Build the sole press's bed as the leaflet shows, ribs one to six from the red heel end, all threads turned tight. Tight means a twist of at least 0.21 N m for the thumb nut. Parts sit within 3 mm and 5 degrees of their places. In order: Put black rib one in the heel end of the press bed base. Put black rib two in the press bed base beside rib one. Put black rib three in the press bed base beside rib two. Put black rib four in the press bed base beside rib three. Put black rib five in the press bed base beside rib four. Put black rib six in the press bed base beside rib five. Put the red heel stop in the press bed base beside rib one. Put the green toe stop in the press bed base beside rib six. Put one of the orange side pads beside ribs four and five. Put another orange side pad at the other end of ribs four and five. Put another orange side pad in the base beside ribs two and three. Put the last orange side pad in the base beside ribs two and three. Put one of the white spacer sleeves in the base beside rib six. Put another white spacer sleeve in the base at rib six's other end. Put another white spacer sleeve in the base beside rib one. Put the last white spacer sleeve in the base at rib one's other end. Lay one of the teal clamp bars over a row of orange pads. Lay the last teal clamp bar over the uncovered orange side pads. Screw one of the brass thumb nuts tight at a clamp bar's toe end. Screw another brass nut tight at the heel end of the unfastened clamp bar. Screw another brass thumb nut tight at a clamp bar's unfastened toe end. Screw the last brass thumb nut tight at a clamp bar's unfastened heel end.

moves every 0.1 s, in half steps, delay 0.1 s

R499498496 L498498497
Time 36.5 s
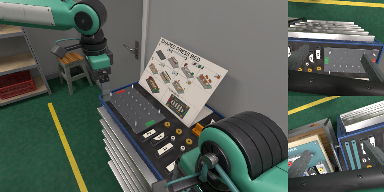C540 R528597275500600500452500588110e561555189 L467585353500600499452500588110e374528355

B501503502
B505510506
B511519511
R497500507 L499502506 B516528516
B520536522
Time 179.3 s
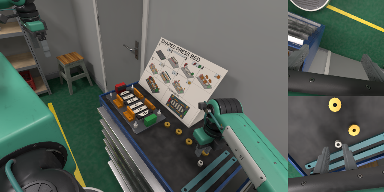C540 R558638326500600500594500535030e562575233 L392584414500600499428500569110e301548411

R504532491500500500500
R498516499
hold
R498498499
hold
hold
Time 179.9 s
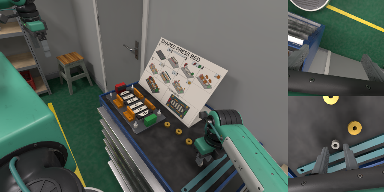C540 R559642325500600500594500535030e561576232 L392584414500600499428500569110e301548411

hold
R497498501
hold
R497500501
hold
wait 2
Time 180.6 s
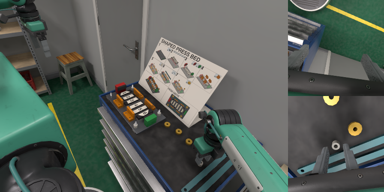C540 R559642325500600500594500535030e561576233 L392584414500600499428500569110e301548411

R499514497
R498528496
R497530498
R498522499
hold
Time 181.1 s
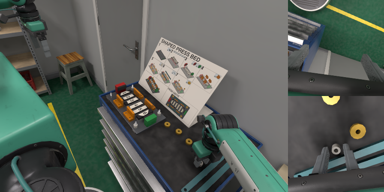C540 R559648325500600500594500535030e562578233 L392584414500600499428500569110e301548411

hold
R498498499500500500479
hold
hold
hold
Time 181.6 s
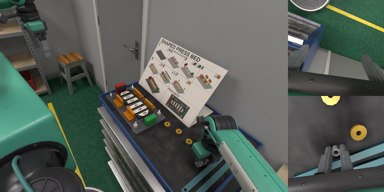C540 R559649325499600500594500535016e562578233 L392584414500600499428500569110e301548411

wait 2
R498484499
R497464501
R489438509
R475418519e506474521
R456420538e512470539
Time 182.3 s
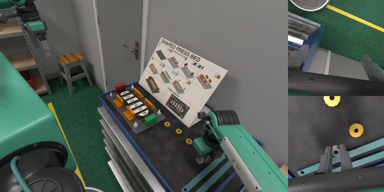C540 R557639327500600500594500535016e562575235 L392584414500600499428500569110e301548411

R437436555e517474562
R428462565e518482581
R422482571e515488596
R419494571e512494597
R418498570e505492604
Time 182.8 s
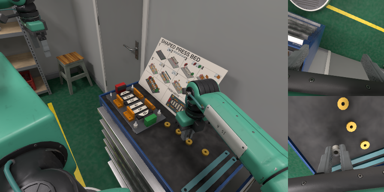C540 R541627342500600499594500535016e566570252 L392584414500600499428500569110e301548410

R418498570
R419498571
R418498573
R419500571
R419500571
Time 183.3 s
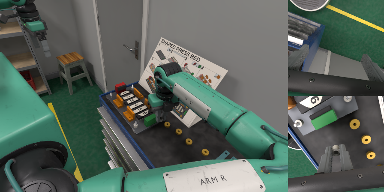C540 R516627364500600499594501535016e564569288 L391584414500600499428500569110e301548411

R420498570e468494603
R419498568e461494602
R420498570e454494599
R420498570e448498597
R420498570
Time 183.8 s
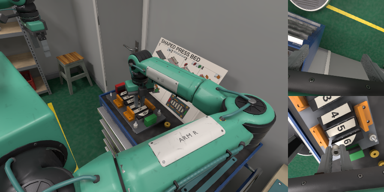C540 R494627384500600499594501535016e552567316 L391585414500600499428500569110e301548410

R420498570
R420500570
R419500568
R420506567
R429518561
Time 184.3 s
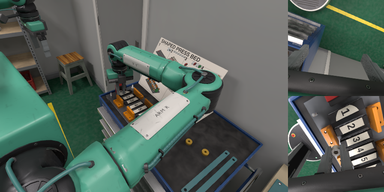C540 R473627403499600499594501535016e537568335 L391584414500600499428500569110e301548410

R442528551
R467530528
R489526509
R500514500
hold
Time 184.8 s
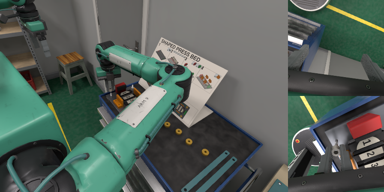C540 R460634415499600499594501535016e524572347 L391584414500600499428501569110e301548410

hold
hold
hold
R501498496
R502498494
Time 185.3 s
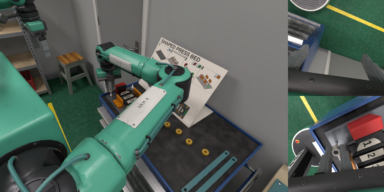C540 R460635415499600500594501535016e524573347 L391584414500600499428501569110e301548410

hold
hold
hold
R501500496
R501504496
R502508497500494500500
